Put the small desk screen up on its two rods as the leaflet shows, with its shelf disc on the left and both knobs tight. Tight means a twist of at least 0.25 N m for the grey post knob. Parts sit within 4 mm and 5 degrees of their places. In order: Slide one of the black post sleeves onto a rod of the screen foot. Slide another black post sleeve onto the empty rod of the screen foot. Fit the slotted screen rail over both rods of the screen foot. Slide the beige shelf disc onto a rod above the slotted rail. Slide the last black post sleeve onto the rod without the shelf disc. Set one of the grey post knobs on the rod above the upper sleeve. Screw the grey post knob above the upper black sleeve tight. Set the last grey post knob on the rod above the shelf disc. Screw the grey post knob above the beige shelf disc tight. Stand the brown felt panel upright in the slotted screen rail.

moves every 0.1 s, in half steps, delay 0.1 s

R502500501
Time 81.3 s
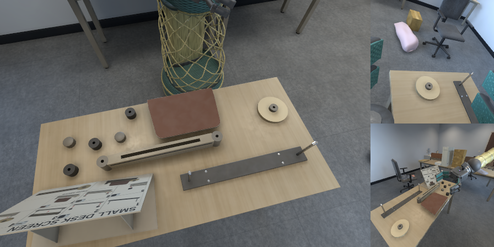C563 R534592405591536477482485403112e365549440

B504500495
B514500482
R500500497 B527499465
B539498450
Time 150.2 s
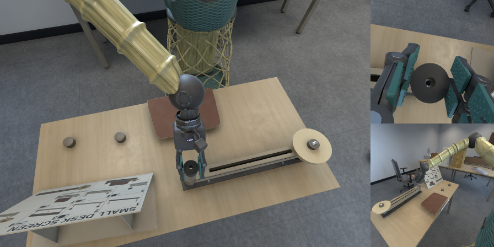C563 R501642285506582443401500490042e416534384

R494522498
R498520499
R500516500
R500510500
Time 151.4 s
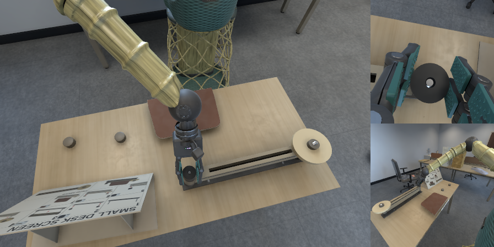C563 R500655284506582443400500490042e417541380

R500512500
R500504500
hold
hold
R500500500500500500518
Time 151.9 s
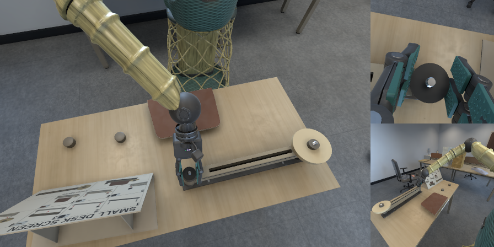C563 R500657284506582443400500490042e417543379

hold
hold
hold
R501488506
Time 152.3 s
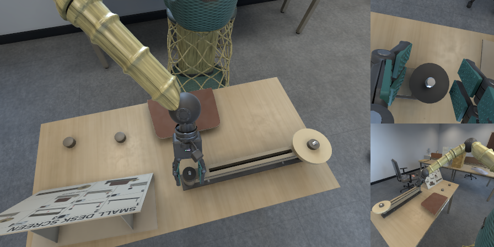C563 R500657284506582443400500490060e417543379

R499472512
R496454519
R493442527
R476452530
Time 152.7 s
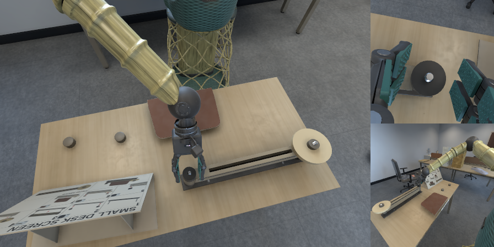C563 R499652286506582443401500490060e415539382

R456484530497500500500
R436516527496494499500
R421538524494484501500
R412546525493472503500
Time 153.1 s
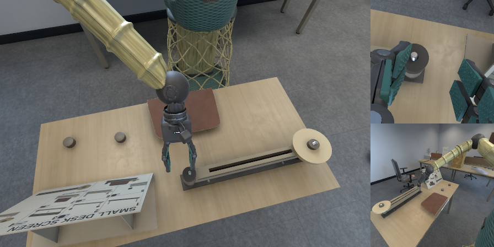C563 R490647292507580441401500488060e405536389

R411546527492460504500
R410542526493454507500
R407540526492450511500
R407534526493446517500e485458538
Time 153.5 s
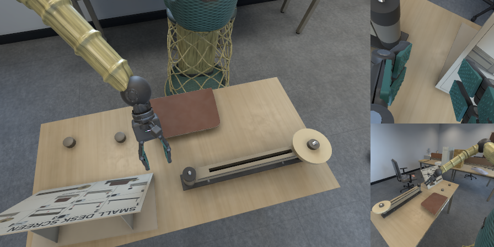C563 R470657298521577440408496462060e385543399

R408528525496446522500
R415518522498450523500
R423508518500458524500
R429504515502462524500e614422476
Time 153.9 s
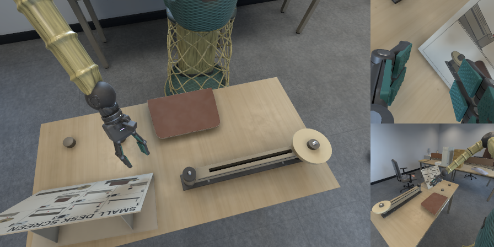C563 R450664303534578448432482429060e390529404

R427504516506460526500
R415508522508452533500
R405502525512446538500
R400496529516444539500
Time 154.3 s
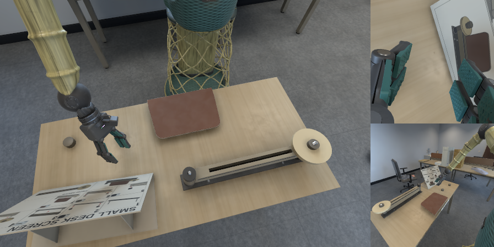C563 R433665308533586461463473411060e411516399

R398492528517444537500
R398492528519444536500
R398490528518444533500
R398486528518446530500
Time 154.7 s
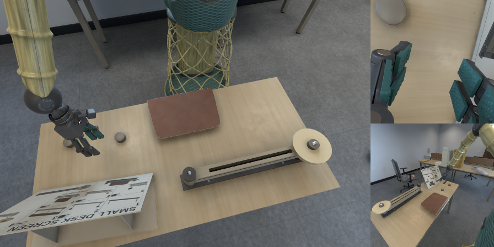C563 R410664315521596483511481402060e428514393

R404486527513450527500
R411490524510456520500
R423496521507464515500
R437504516503472512500
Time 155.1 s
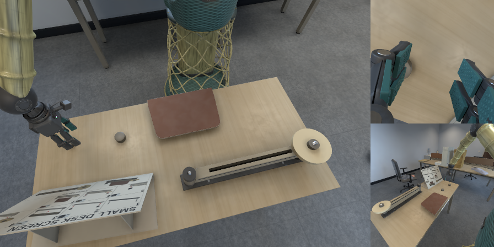C563 R389662321507600498549495413060e428515391

R452512512501480508500
R467522508499486504500
R478524506499490504500
R490512503
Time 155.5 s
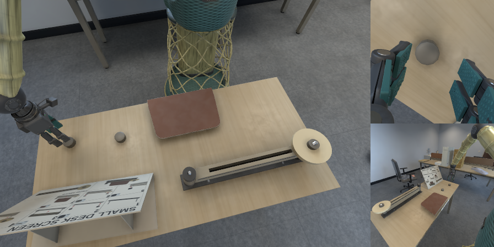C563 R377664324501600500563499422060e423518392

hold
R503498500
hold
R500508500
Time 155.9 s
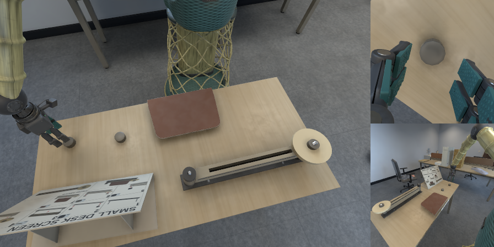C563 R376666324500600500565500424060e422519391

R502524501
R503540502500498500500
R503554502
R503558502
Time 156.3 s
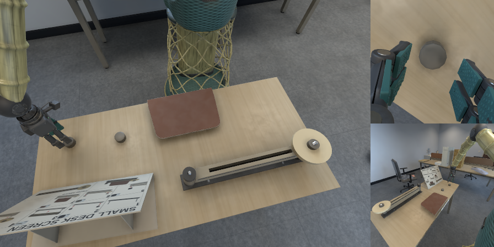C563 R376671324500600500565500424060e421522389

R502554501
R502540501
R502522501
R502508501500500500470
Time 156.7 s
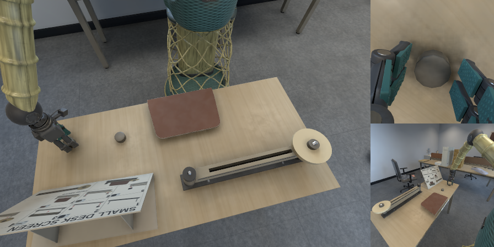C563 R376683325500600501565500424060e419530385

hold
hold
R502498501498502499500
hold
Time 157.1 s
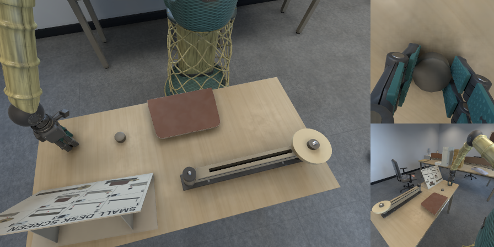C563 R376684325500600501565500424040e418531385

R500498500500500500500
R501492498
R503472500
R502456501
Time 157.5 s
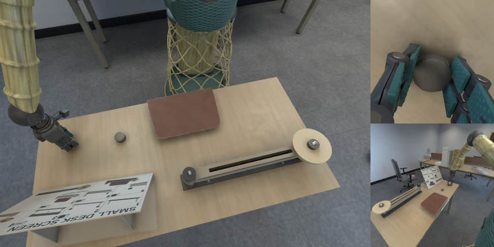C563 R376684325500600500565500424040e418530385

R500450503
R502460501
hold
R500496500
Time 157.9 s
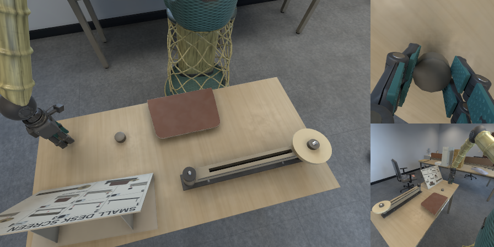C563 R376674325500600500565500424040e420524389

hold
hold
hold
hold
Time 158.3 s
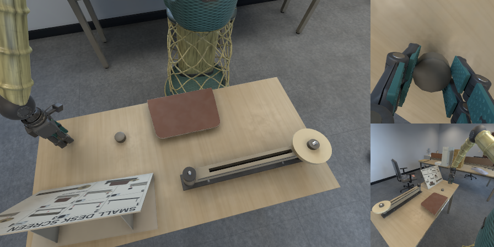C563 R376674325500600500565500424040e420524389

R503498500
R503496500
hold
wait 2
R515494493500492500500
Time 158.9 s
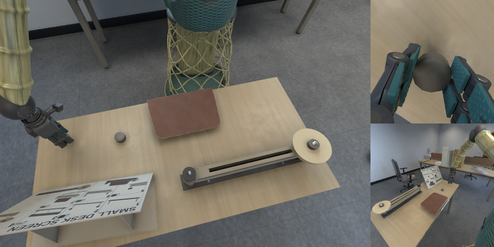C563 R376674325500600500565500424040e420524389

R532490486500486500500
R542486483500482500500
R544484480500478500500
R552484476500472500500
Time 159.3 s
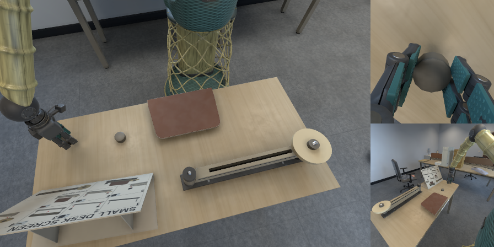C563 R382672322501600500572500430040e423522389

R562482473502464501500
R577478469502452501500
R589474466503442500500
R597474465503434500500
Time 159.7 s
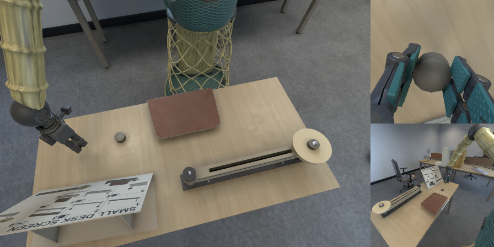C563 R395669316500600501588501453040e428520388

R600476464501428498500
R602478465502424497500
R602480468502422497500
R603482471501422498500
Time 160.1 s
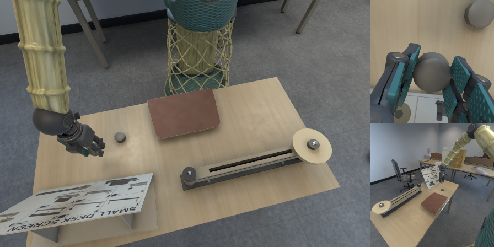C563 R417664308500600503600500505040e433518388

R603480474501420498500
R602478475501420498500
R599478476501420496500
R601478477501420496500
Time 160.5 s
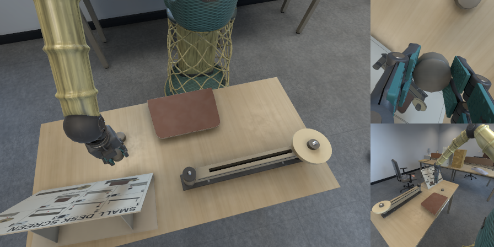C563 R439659302499600504579498562040e437518387

R601476480500420497500
R603470481500420497500
R603466481498422496500
R601464480498424496500
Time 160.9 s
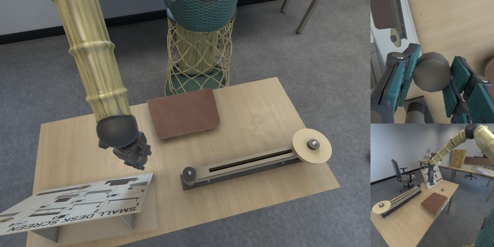C563 R462654298499600504528497596040e439519386

R599462480497426498500
R597462482498434499500
R593462484498440499500
R581468484498450499500
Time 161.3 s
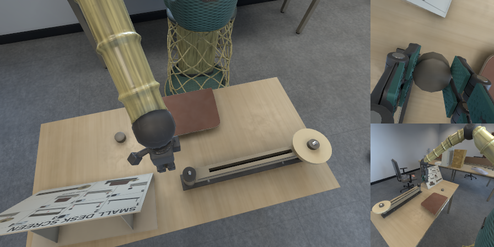C563 R483646293499600502473498596040e443520384

R565480488498462499500
R554492490498472499500
R546502491500476500500
R535510493500480500500
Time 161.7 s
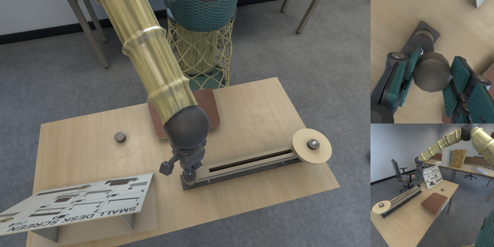C563 R499641290500600501444499583040e448523381

R522516496501486498500
R511512498500492497500
hold
hold
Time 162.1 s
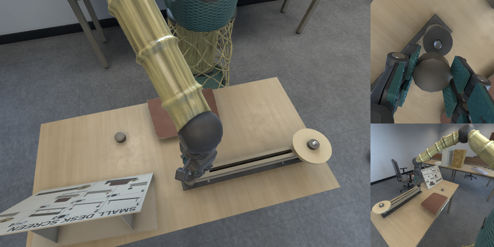C563 R504644289500600501435499576040e450526379

hold
hold
hold
R499500502
hold
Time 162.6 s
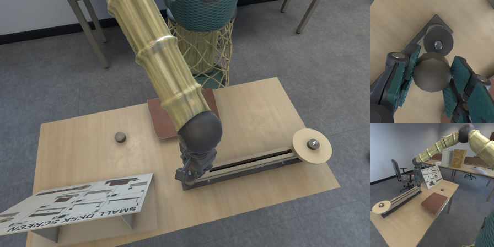C563 R504644289501600501435500576040e450526379

hold
hold
R492504494
R482510487
R477514484
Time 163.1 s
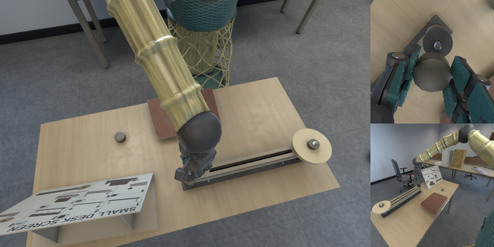C563 R503644289500600501435500576040e449526379

R479516485
R489516492
R496514495
R501512498
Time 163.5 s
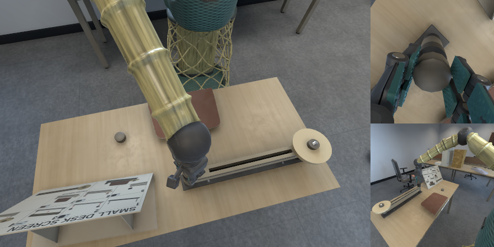C563 R499648286501600501435500576040e448530377

R502510501
hold
R500502500
hold
